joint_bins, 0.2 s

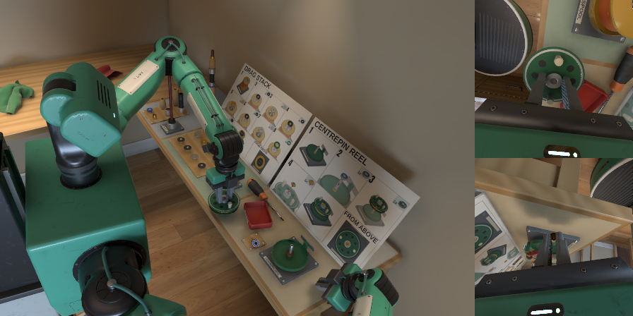R joints 93 56 -108 97 -51 57 -98, 577 -222 50, -9 64 -77, -86 -44 -27, 8. L joints 110 40 -117 127 95 -70 1, 441 150 72, 0 0 -100, 99 15 0, 27. Torso joints 523. Base. Camera 85 -654 949, 34 70 -63, 92 -39 6

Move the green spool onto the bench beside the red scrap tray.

128 128 128 128 128 128 128 0 120 126 121 127 116 135 132 1 128 128 128 128
